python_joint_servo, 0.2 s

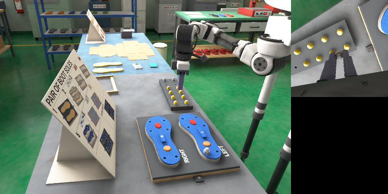R joints 57 99 -74 126 -74 98 -106, 610 41 104, 0 -1 -100, 5 100 -1, 16. Torso joints 575. Base. Camera 743 902 510, 2 -88 -48, -100 -3 2
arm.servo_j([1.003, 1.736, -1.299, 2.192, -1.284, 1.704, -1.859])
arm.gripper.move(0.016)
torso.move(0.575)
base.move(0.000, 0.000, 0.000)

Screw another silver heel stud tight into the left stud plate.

arm.servo_j([0.847, 1.733, -1.294, 2.201, -1.276, 1.696, -1.972])
arm.gripper.move(0.000)
